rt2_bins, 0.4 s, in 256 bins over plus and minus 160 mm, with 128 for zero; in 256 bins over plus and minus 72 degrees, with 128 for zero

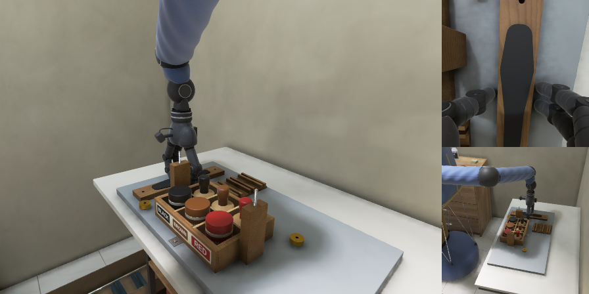R 782 57 44, -1 -1 -100, -6 100 -1, 62, tips 0 -43 177, 15 41 178, -15 41 178. Base. Camera 445 -565 376, 58 75 -31, 80 -60 3

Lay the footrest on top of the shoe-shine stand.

0 128 128 128 128 128 128 167 128 132 128 128 124 128 128 123 128 128 128 128
